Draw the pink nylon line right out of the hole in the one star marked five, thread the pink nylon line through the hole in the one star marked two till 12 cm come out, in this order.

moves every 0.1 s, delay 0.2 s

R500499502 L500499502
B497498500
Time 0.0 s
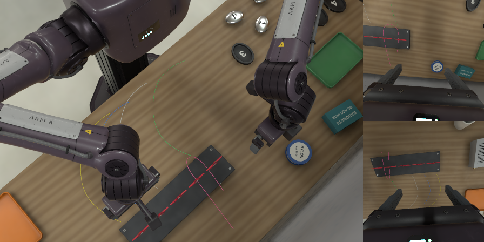C572 R472744285500600500427500432110e403657310 L553742323500600500573500568110e563663397

B489494500
B478489500
B467484499
B458479499
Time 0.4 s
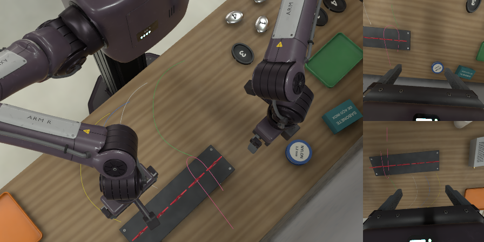C572 R470745286499600500427500432110e401657311 L551743324500600500573500568110e561663398

B451476499
B446473499
B445472499
R501500500 B445472499
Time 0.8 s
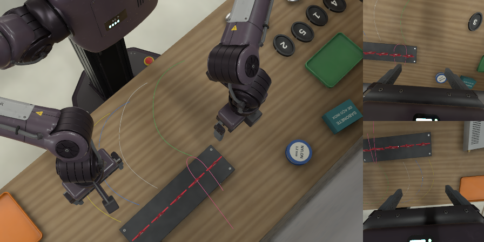C572 R448744294500600500427500432110e381657318 L529742332500600500573500568110e542662405

B447474499
B451476499
L501500502 B458479499
B466483499
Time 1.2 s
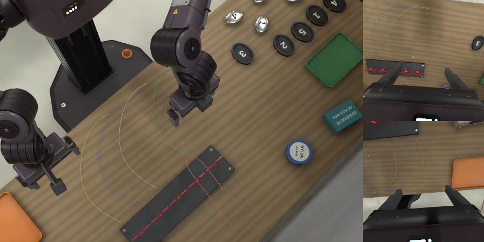C572 R422745303500600500427500432110e356657328 L503742341500600500573500568110e516663413

B476488500
B487494500
hold
hold
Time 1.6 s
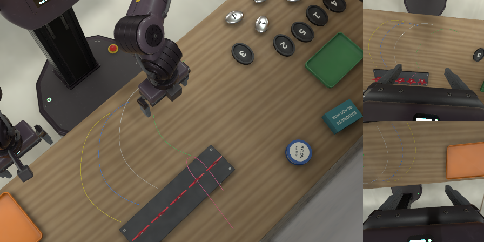C572 R407744309500600500427500432110e340657334 L489742346500600500573500568110e500663419

hold
hold
hold
hold
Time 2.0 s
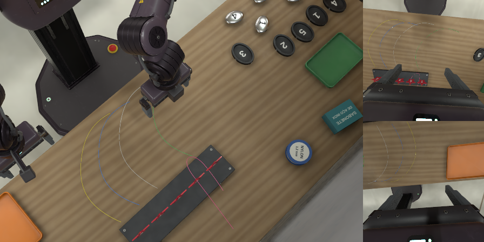C572 R409745308500600500427500432110e339657334 L490743346500600500573500568110e499663420

hold
hold
L501501500499503500500
L500502499498506499500e496496499
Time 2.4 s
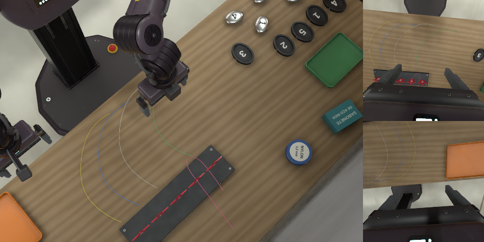C572 R407744309500600500427500432110e339657335 L489742346500600500573500568110e499663420

L500505497498512498500e493493499
L501508494497518497500e495497498
L502512491495525495500
L503515488495530493500
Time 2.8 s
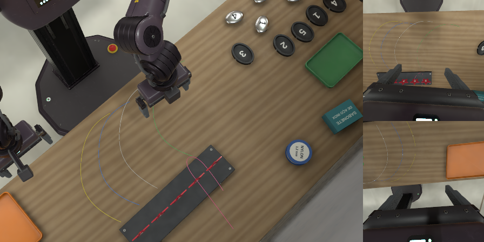C572 R408744309500600500427500432110e339657335 L489744344502600497582500557110e498661420

L504516486495534492500
L504517486495537490460
L504516486495538489460
L504516486496537488460
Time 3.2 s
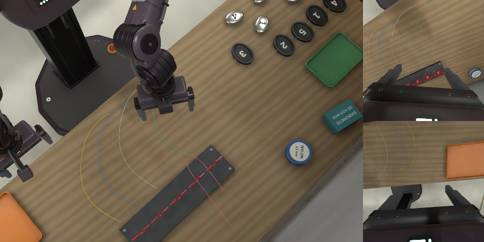C572 R408745309500600500427500432110e339657335 L491751338509599488599492512110e497661419

L504515487497537486460
L504515487498537485460e490498492
L505514487499536484460e494503492
L505513487499536483460e497507491
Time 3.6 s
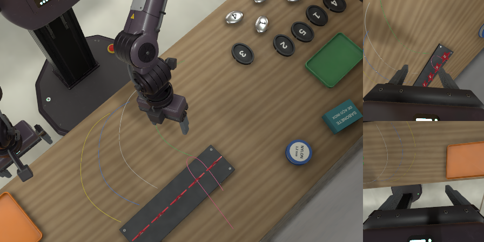C572 R408744309500600500427500432110e339657335 L492759331518595475586473457070e495662417

L505513488500535482472e500510492
L506512488501534480500e503514492
L505512488502534479500e505517491
L505511488502533479500e508518493
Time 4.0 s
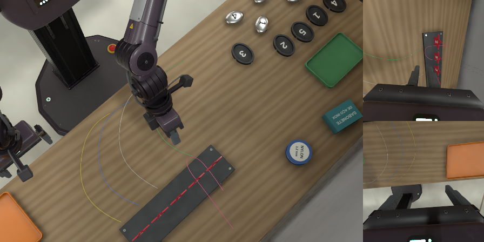C572 R408745309500600500427500432110e339657335 L495765325526589463541455421021e494664414

L506511489503533478500e511522494
L507510490504532476500e510523495
L506509490505531475500e507522494
L506508490505529474500e506521495
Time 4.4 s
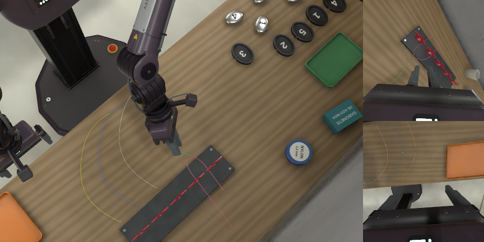C572 R408745309500600500427500432110e339657335 L497770319533581452482456412021e497671411

L506507491505527475500e504517495
L505507492505524477500e505517497
L505505494504519481500e503513497
L504504496504514485500e502511498
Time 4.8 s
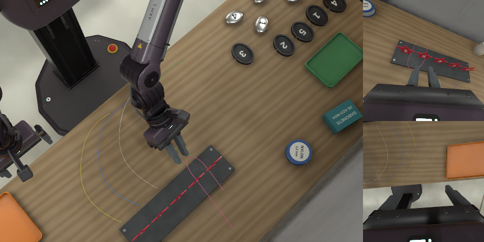C572 R408744309500600500427500432110e339657335 L500774314539572443433480428021e500679409

L502501498503510489500e502509498
L501501500501506494500
L500499500500503497500
L500499501
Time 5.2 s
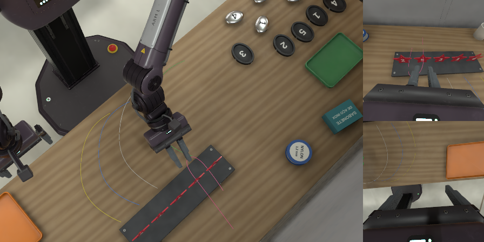C572 R408744309500600500427500432110e339657335 L502776312542567438418499443021e501684409

hold
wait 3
L500499503
hold
hold
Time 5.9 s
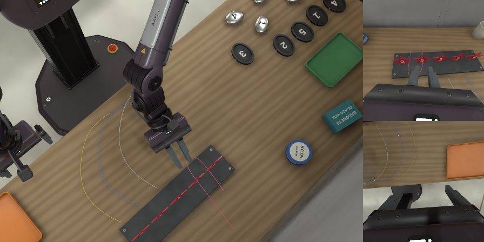C572 R408745309500600500427500432110e339657335 L502776312542566438417500444021e501684409

hold
L501500500
L502502499
L504504496e501511497
L505506494e504516499
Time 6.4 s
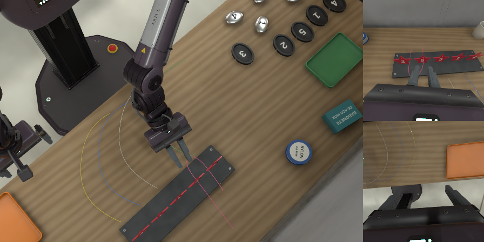C572 R408744309500600500427500432110e339657335 L502776312542566438417500444021e501684409

L507508493e504518499
L507508493
L506507495
L504505496
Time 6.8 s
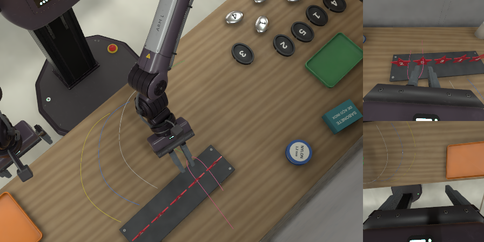C572 R408745309500600500427500432110e339657335 L504779309542566438417500444021e503689408

L502503497
L501501499
L501500501
hold
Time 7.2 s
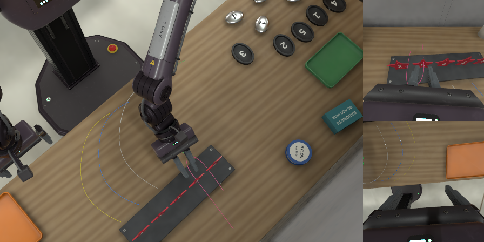C572 R408744309500600500427500432110e339657335 L506782306542566438417500444021e502692407

L501499502500499500480
hold
hold
hold
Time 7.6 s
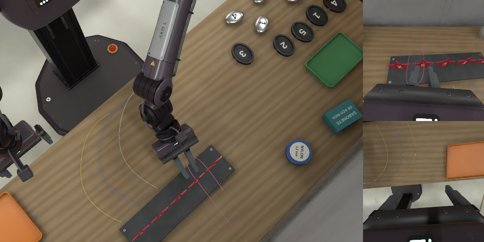C572 R408744309500600500427500432110e339657335 L507782306543566438418500443021e502692407

hold
hold
hold
hold
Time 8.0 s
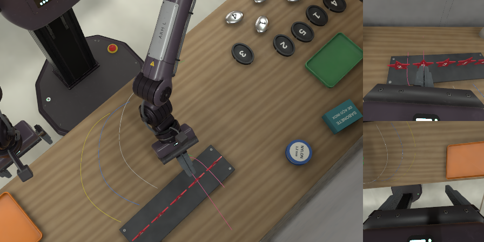C572 R408745309500600500427500432110e339657335 L506782306543566438418500443000e502692407

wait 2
L496498505
L492497509499500500500
L487495515498499499500
L481494522498498499500
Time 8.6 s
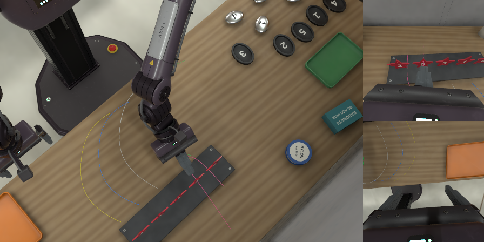C572 R408745309500600500427500432110e339657335 L505782307543566438418500443000e502692407

L476494526499497499500
L475493527499497499500
L475493527498497498500
L476493528498497498500e495500495
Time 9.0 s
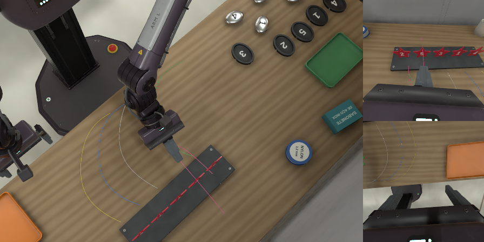C572 R408744309500600500427500432110e339657335 L496780316545564438419500441000e503690409

L474493528499497499500e492502491
L474493527498496499500e490504490
L475494527498497498500e486501488
L477494525499497498500e478493484
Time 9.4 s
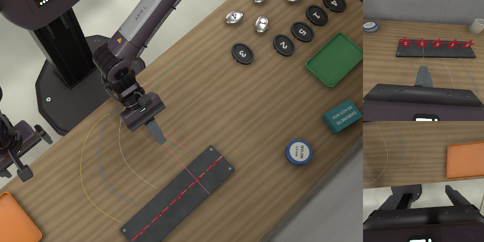C572 R408744309500600500427500432110e339657335 L485777328549561438422500437000e502690408

L481494521499497499500e475488484
L485496517499498499500e476487487
L490497512e481490491
L495498508500499499500e487493494
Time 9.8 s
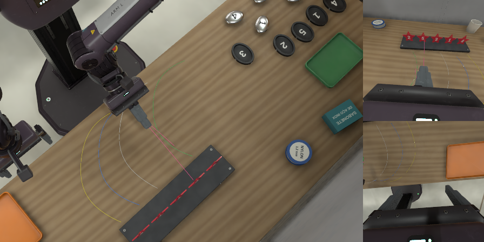C572 R407744309500600500427500432110e339657335 L476774338552559438424499435000e494687402

L498499505e494497497
L499500503500499500500e498499499
hold
hold
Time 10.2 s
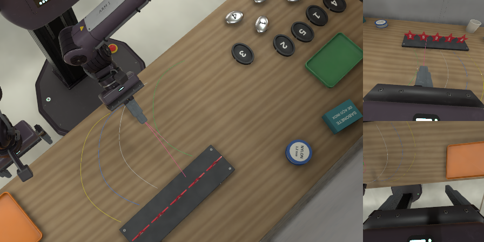C572 R408745309500600500427500432110e339657335 L474774340554558439425500434000e488684399

L502498503e500497501
L505498506e499492502
L509498510e499486504
L513497514e499481507
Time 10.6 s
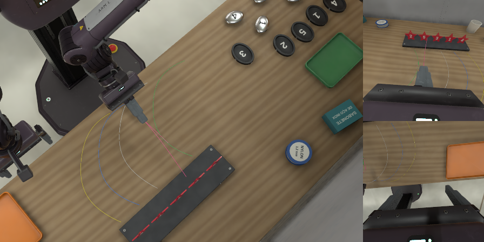C572 R408745309500600500427500432110e339657335 L474774341554558439425500434000e487683399

L515496516e501480509
L516496517e506486510
L517496518e512490512
L517496517e515492514
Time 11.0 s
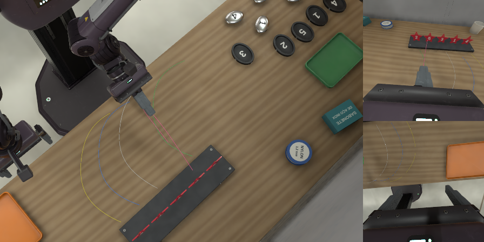C572 R408744309500600500427500432110e339657335 L480772346554558439425500434000e487676402

L518497515e515493514
L517498511e515495514
L513500503e515500512
L510501496e514505509
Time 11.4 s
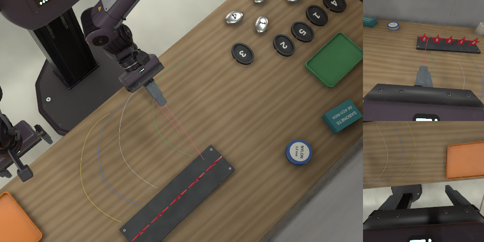C572 R408744309500600500427500432110e339657335 L488771353554558439425500434000e492671407

L507501495
L503501498
L501500500
hold
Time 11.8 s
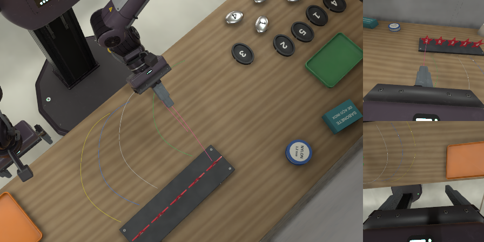C572 R408744309500600500427500432110e339657335 L492772351554558439425500434000e497672411

hold
hold
L501500502
L501500503
L501500503
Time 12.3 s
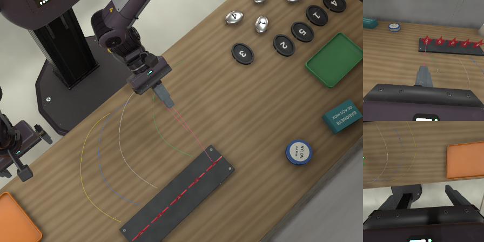C572 R408744309500600500427500432110e339657335 L492772351554558439425500434000e498672411

L501500503
hold
hold
hold
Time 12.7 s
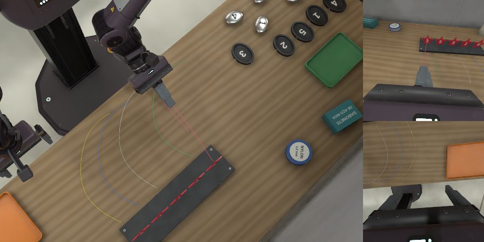C572 R408744309500600500427500432110e339657335 L493772352554558439425500434000e498672411

L500500500
L501500499
L502500499
L502500499
L503500498
